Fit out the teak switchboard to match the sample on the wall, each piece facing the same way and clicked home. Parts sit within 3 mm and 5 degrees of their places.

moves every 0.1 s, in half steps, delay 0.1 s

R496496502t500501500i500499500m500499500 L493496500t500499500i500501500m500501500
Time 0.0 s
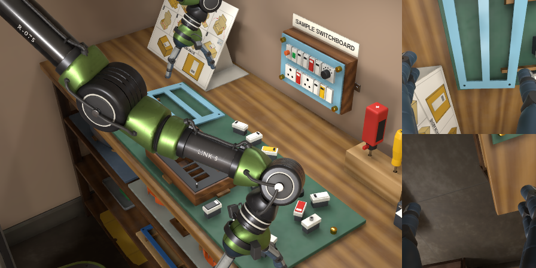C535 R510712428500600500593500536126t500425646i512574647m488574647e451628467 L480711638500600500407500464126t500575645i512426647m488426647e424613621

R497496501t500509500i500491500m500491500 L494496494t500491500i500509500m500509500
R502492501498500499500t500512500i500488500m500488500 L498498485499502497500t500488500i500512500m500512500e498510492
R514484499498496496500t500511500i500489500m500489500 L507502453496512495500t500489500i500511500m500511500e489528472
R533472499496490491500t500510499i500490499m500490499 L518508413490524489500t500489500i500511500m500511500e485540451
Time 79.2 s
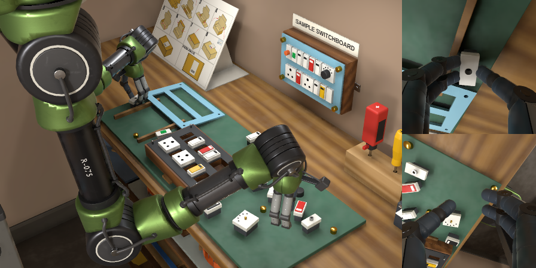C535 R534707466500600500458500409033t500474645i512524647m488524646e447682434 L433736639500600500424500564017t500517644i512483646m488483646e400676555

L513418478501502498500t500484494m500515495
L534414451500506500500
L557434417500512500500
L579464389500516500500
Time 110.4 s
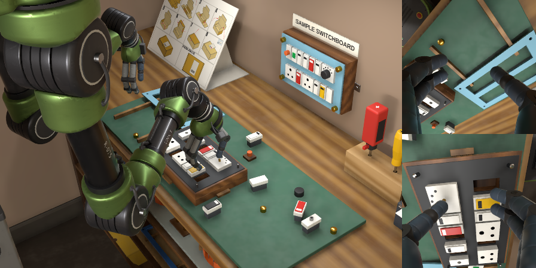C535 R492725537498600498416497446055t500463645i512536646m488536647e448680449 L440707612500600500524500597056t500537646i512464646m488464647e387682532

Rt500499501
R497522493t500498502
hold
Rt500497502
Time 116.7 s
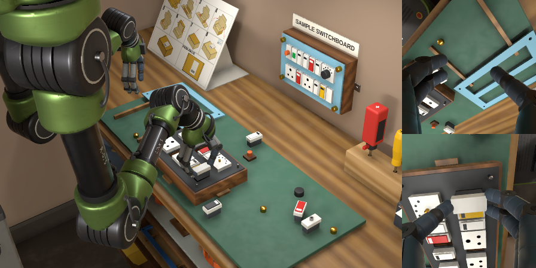C535 R487725531500600497415499447039t500472644i512528646m488528646e445682442 L440707613500600500524500597056t500537646i512464646m488464647e387682532

R499506497
R499502497
hold
hold
hold
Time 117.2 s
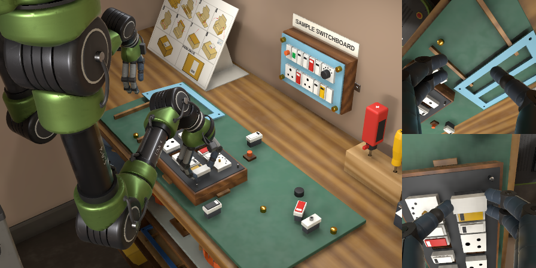C535 R487726531500600497416499447039t500472644i512528646m488528646e445682441 L440707613500600500524500597056t500537646i512464646m488464647e387682532

hold
hold
R500498496
hold
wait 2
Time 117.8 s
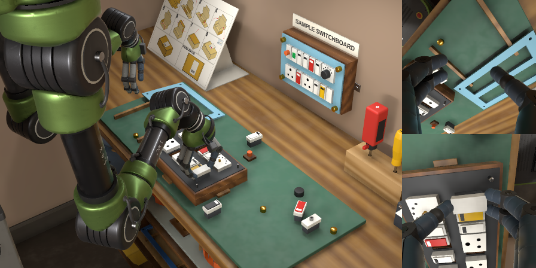C535 R488726530500600497416499446039t500472644i512528646m488528646e445682441 L440707613500600500524500597056t500537646i512464646m488464647e387682532

R499504497t500520494i500481494m500481494
R499510497t500527490i500475492m500475492
R499516497t500528489i500474491m500474491
R499518497t500522493i500481494m500480495
R499516497t500508499i500493499m500493499
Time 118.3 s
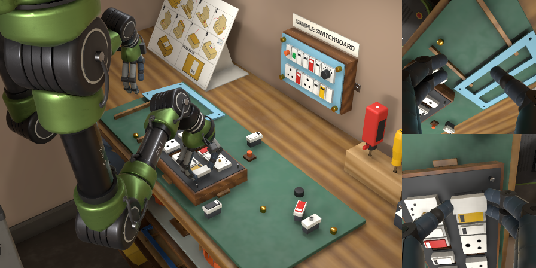C535 R488727531500600498416499446038t500472644i512528646m488528646e445682441 L440707613500600500524500597056t500537646i512464646m488464647e387682532

Rt500499500i500501500m500501500
R499506497t500498500i500502500m500502500
R499502497t500497500i500503500m500503500
R499486497t500496500i500504500m500504500
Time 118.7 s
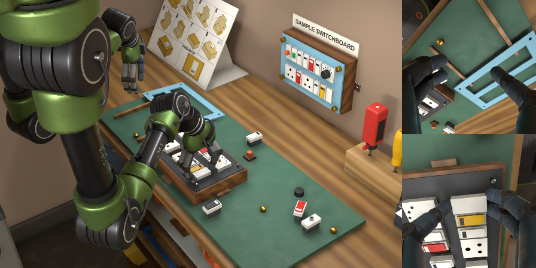C535 R487729530500600497415499447043t500470645i512530646m488530646e445682441 L440707613500600500524500597056t500537646i512464646m488464647e387682532

R496470495t500494500i500506500m500506500
R482466487503500499500
R468472476i500503500m500503500
R456484469504500500500t500498501
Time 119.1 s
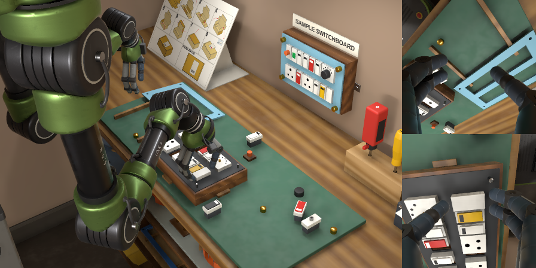C535 R486725530500600498415499447054t500464645i512535646m488535646e444682439 L440707613500600500524500597056t500537646i512464646m488464647e387682532

R454494468
R465508477
R480520486
R492530493
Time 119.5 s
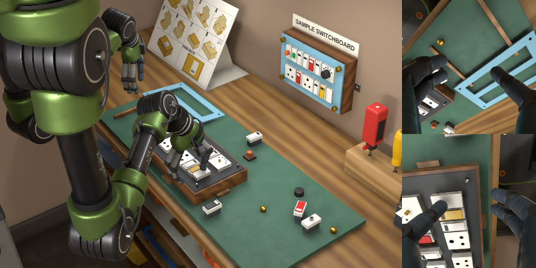C535 R480725525500600500416500446056t500462646i512536646m488536646e442682433 L440707612500600500524500597056t500537646i512464646m488464647e387682532

R498530496
R498528496t500501500
R499520497499500502500
hold
